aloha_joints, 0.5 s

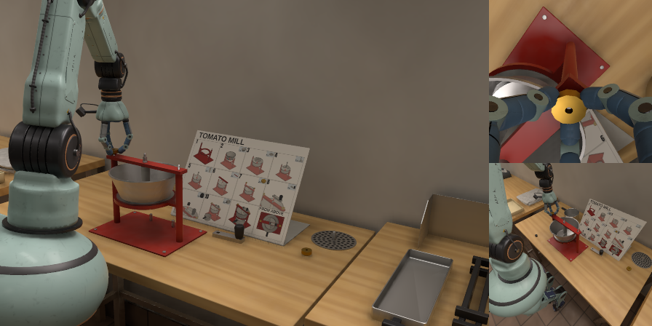R joints -27 5 119 -5 48 20, 332 171 243, -1 0 -100, 98 18 -1, 21, tips 0 -19 146, 15 9 145, -16 9 146. Torso joints 259. Base. Camera -696 -895 616, 83 49 -27, 51 -86 3
[-0.474, 0.092, 2.083, -0.093, 0.842, 0.351, 0.15, 0.000, -0.019, 0.146, 0.015, 0.009, 0.145, -0.016, 0.009, 0.146, 0.259, 0.000, 0.000, 0.000]

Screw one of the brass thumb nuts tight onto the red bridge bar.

[-0.475, 0.092, 2.086, -0.086, 0.835, 0.528, 0.07, 0.000, 0.005, 0.133, -0.009, -0.008, 0.129, 0.010, -0.009, 0.128, 0.259, 0.000, 0.000, 0.000]
